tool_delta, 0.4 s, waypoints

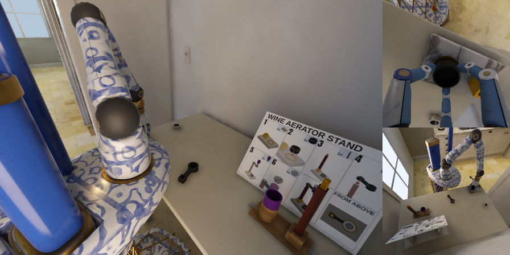R -260 510 778, 0 100 -1, -50 1 87, 47, tips 0 -31 146, 28 16 146, -28 16 146. Base. Camera 562, 0 50 87, 100 -1 0

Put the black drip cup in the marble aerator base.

R500500507500500500482t500504499i495497499m505497498 B500500500
